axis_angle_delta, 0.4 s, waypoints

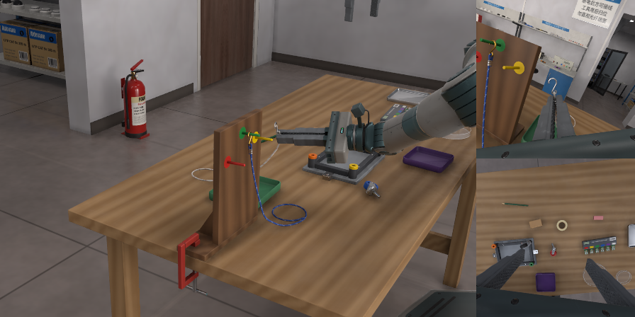R 601 30 408, 0 0 -100, 0 -100 0, 128. L 388 632 206, 87 47 -13, 47 -74 48, 5. Base. Camera -542 1711 764, 65 -65 -40, -70 -72 3

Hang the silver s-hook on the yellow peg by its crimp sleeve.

right position: 0.0 0.0 0.0; rotation: -0.73 -0.68 0.02 0.1
left position: -7.3 6.0 -0.3; rotation: 0.87 0.07 -0.48 26.3; gripper: 0.0
base: 0.0 0.0 0.0
